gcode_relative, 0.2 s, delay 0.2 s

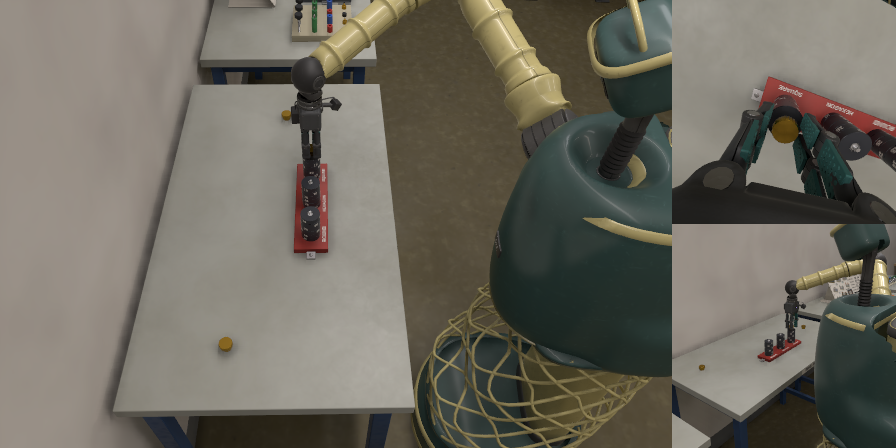R 663 -346 129, 0 0 -100, -16 99 0, 38. Base. Camera 509 769 1153, 5 -64 -77, -100 -8 1

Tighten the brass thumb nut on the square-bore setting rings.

G4 P0
